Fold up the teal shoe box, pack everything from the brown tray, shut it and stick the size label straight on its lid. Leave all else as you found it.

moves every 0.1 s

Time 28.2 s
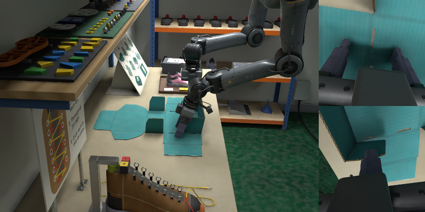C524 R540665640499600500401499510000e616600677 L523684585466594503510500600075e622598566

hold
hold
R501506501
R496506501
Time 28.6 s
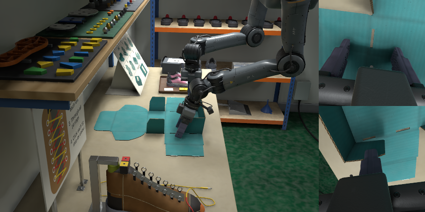C524 R539666640500600500401500510000e616600677 L523684585465594503510500599075e624598566

R494506502
R495506502
R498505502
L510513500500500502500
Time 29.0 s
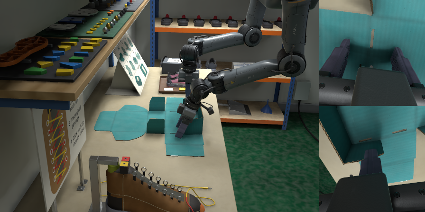C524 R537667640500600500401500510000e613599677 L523684585464593504510500599075e624598566

hold
hold
R492486502501499501500
R479472503501499503500
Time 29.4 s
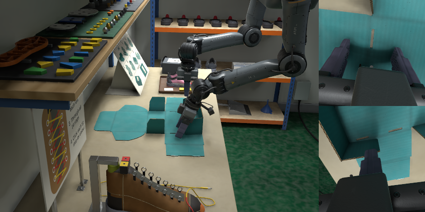C524 R534662640498600500400498510000e612599676 L523684585463593504510500599075e625598565

R463478502500498504500 L510513500
R454493504500497505500
R448500505501498506500
R449502504501498506500
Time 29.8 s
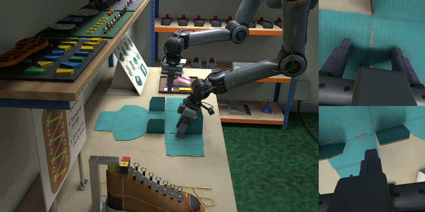C524 R512659642491600501401491506000e596596677 L523684585463593504510500599075e625598565

R449502503500497506500
R449505503500498505500
R451512500500499504500
R456520498500499503500
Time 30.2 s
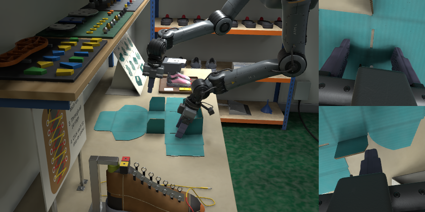C524 R489662642484599501401484503000e576585680 L523684585463593504510500599075e625598565

R471531498
R485539499
R500540500500500501500e487485473
R510534501e497494480
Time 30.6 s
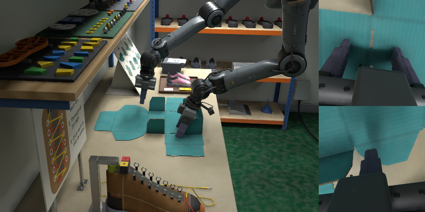C524 R483677642483599500401483503000e563574668 L523684585463593504510500599075e625598565

R515522502e505504496
R512504500e513514513
R514493501e519520523
R516487500e521519523
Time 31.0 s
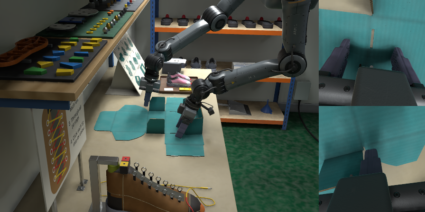C524 R488678642482598501402482503000e568579672 L523684585463593504510500599075e625598565

R516484500e520516520
R516482500
R518483501
R520484501
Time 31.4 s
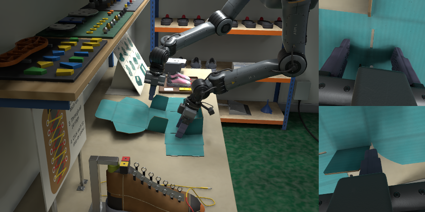C524 R494669642482598501402482503000e576586680 L523684586463593504511500599075e625598565

R522487500500500501500
R524489500500500502500
R528492500500500502500
R529495500500500502500
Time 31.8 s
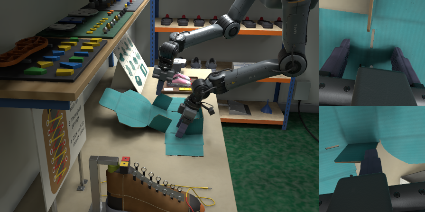C524 R503663641477597501403477503000e587591686 L524684586463593504511500599075e625597565

R529499500500500503500
R530503499500500503500
R531507499500500502500
R530510500500500502500
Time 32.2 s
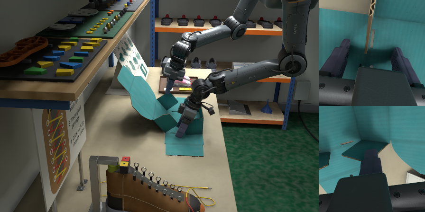C524 R513662641471596501404471503000e597594693 L524684586463593504511500599075e625597565

R527513500500500502500
R521514500500500501500
R517514501500500500500
R515513501
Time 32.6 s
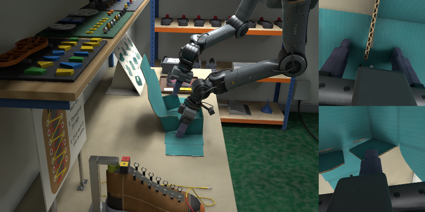C524 R520664640469595501405469503000e602594699 L524684586463593504511500599075e625597565

R510511501 L505509499
L501504499
L500502499
R500506502500500500500
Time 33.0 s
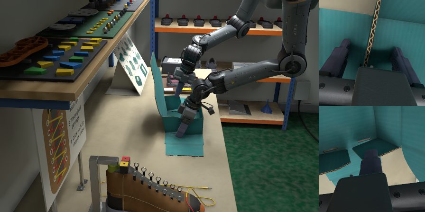C524 R523665640469595501405469503000e603594700 L524684586464593504511500599075e624598565

hold
L500502500
hold
R501505501
R505506500
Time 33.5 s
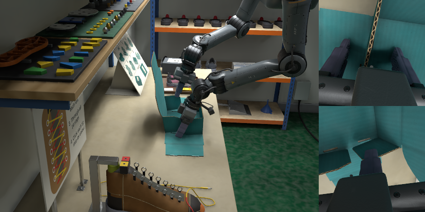C524 R524666640469595501405469503000e603594701 L523684586463593504510500599075e624598565

R508507500
R508507500
R505506500
hold
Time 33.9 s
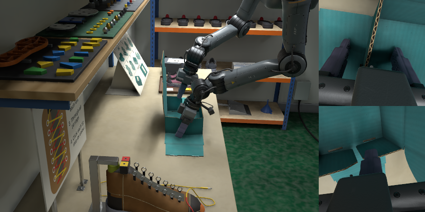C524 R526667640469595501405469503000e604593702 L523684586463593504510500599075e624598565

hold
L500503500500500498460
L500503500500500496460
L500502500500500498460
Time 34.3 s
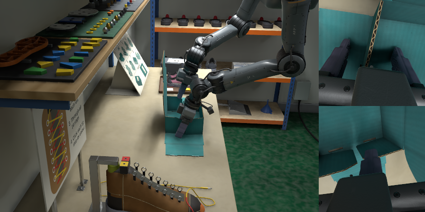C524 R527667640469595501405469503000e604593702 L523684586466594504510500599075e623598566

hold
R501503501 L501502500500500500460
R501501502500501499500 L501502500500500500460
R504491508499506498500 L502502500500500500465
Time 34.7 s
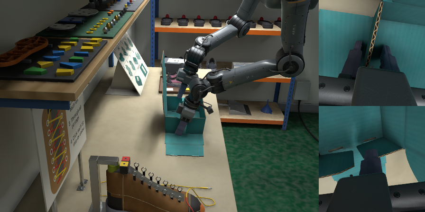C524 R527667640469595501405469504000e604594702 L523684586466594503510500599035e622598566

R507480516497513497500 L502503500
R509483529495524495500 L502505500
R509492540493534492500 L503507500
R510497545493538491500 L505510500
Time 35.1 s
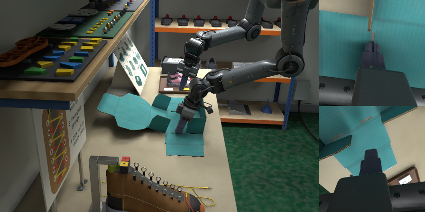C524 R530660652477597503410478538000e619598695 L523684586466594503510500599000e622598566

R511499545493538491500 L506512500
R510502543493538492500
R509507542495539493500
R507514539496539493500
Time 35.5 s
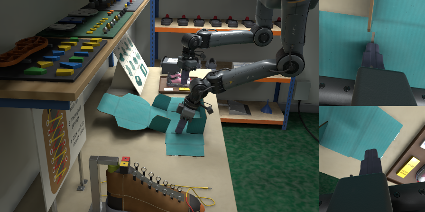C524 R534661671491600501445494584000e628600680 L523685586466594503510500599000e623598566

R505520537497539494500
R503523536498539495500
R502522533499536496500
R502513520500522498500
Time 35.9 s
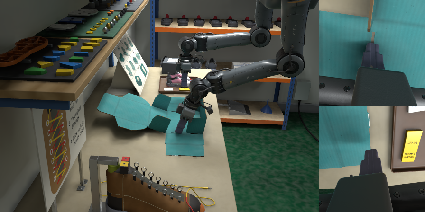C524 R536670687499600500500500600000e625600677 L523685586466594503510500599000e623598566

R502504507
R501501501501501500500
hold
hold
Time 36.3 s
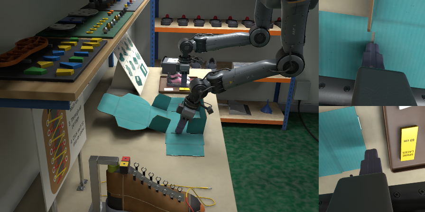C524 R536672688500600500507500600000e624600678 L523685586466594503510500599000e623598566

hold
hold
R503500501
hold
hold
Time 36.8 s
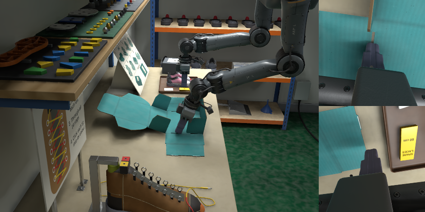C524 R536672689500600500507500600000e625600678 L523685586466594503510500599000e623598566

hold
R504486486500483500500 L504507500500500499540
R506472471499466500500 L502503501500500499540
R507472464499461499500 L501502501500500500540
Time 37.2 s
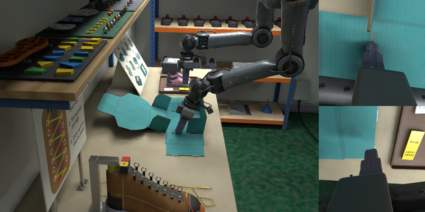C524 R538664680500600500474500597000e626600676 L523684586466594503510500599000e622598566

R507478463500461499500 L501502501501500500540
R508485461500461500500 L501502501501500500540
R509493458500460500500 L501502500500500500540
R510498456500461499500 L502502499500500500540
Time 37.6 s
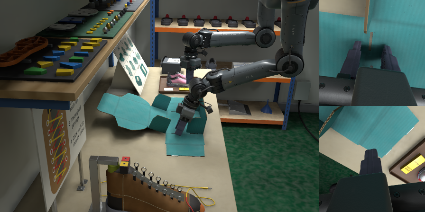C524 R541658662500600500423500564000e628600673 L523684586467594504510500599045e622598566

R510499455500461499500 L502502499500500500537
R510500455499461500500
R509502458499463500500 L501502500
R506511470500474500500
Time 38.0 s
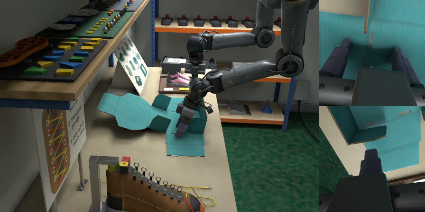C524 R545659643500600500401500513000e626600672 L523684586467594503510500599075e622598566

R503520484500486500500
R502518495
R500511499499499500500
R497507500
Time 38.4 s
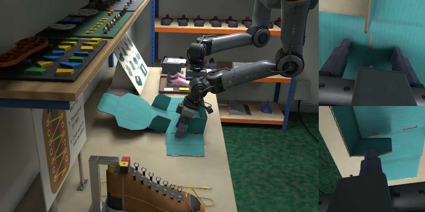C524 R545665641500600500400500505000e622600677 L523684586467594503510500599075e622598566

R494505501
R494505501
R494504501 L501502500500499500500
L503500499500497499500
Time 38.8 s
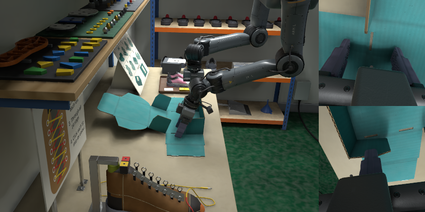C524 R542666641500600500400500505000e619600678 L523684586467594503509500600075e622598566

R499502500 L506499499500495498500
L510499499500496499500
L511500499
L508502499
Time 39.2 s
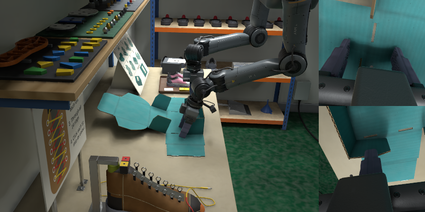C524 R542666641500600500400500505000e619600678 L527684585468595502505500600075e625597566

L504503500
L505507500
L508511500
L509512500
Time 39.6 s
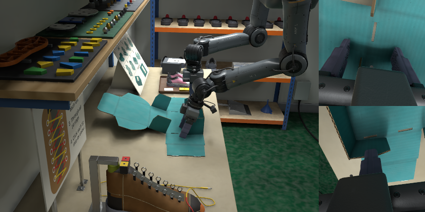C524 R542666641500600500400500505000e619600678 L527685585467594502505500600075e626597566

hold
hold
R495483502
R486467502500500501500
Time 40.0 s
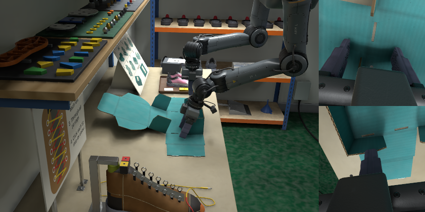C524 R539661641499600500400499505000e619600675 L527685585467594502505500600075e626597566

R472474501500500503500
R459490503501500505500
R452497504501500505500
R451499503500500505500
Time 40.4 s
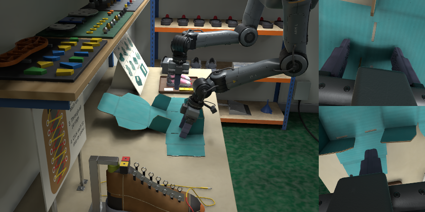C524 R520657642493600500400493505000e607598674 L527685585467594502505500600075e626597566

R452500503500500505500
R453501503500500505500
R454506501500499505500
R456513500500500505500
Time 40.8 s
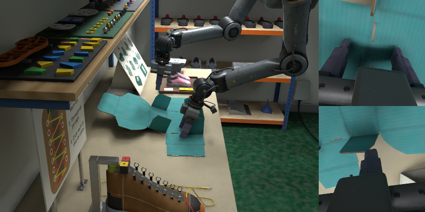C524 R498658642486599501401486504000e587592678 L527685585467594502505500600075e626597566

R464523500500500503500
R475532499500500502500
R490534499
R503531500
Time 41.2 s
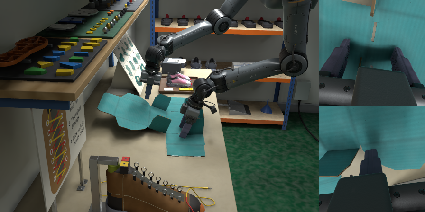C524 R488671642483599501401483504000e573584676 L527685585467594502505500600075e626597566

R511518500
R514503500
R516494500
R518490499
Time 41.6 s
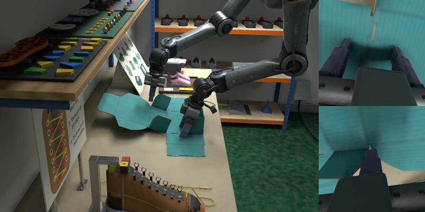C524 R493671642483598501402483504000e577586678 L527685585467594502505500600075e626597566

R520488500
R521487500500500500500
R522489500500500501500
R523491500500500503500
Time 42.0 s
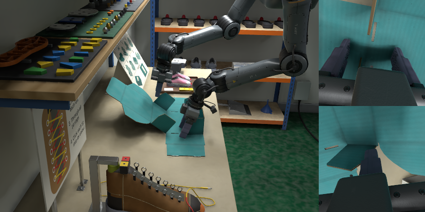C524 R501665642480598501402480504000e586591682 L527685585467594502505500600075e626597566

R525494500500500503500
R526496500500500503500
R526498500501500503500
R527501500500500503500
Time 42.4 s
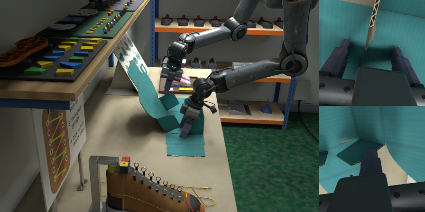C524 R511663641475597501403475504000e597595689 L527685585467594502505500600075e626597566

R527504499500500503500
R527507500500500503500
R523508500500500503500
R519508500
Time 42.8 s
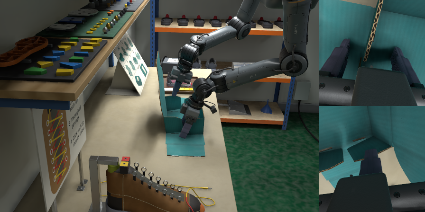C524 R521665641470595501405470504000e604595697 L527685585467594502505500600075e626597566

R515507500500500501500
R513506500 L508511500
R509504500 L505507500
L502503501
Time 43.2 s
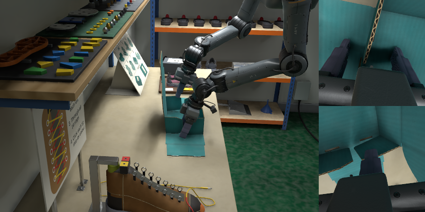C524 R525666641469595501405469504000e605594700 L527685585467594502505500600075e626597566

L501502501
hold
hold
hold
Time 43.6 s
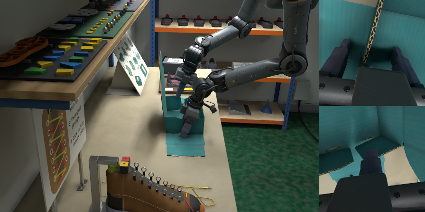C524 R525666641469595501405469504000e605594700 L527685585468595502505500600075e625597566

R505504501
R508506500
R507506500
hold
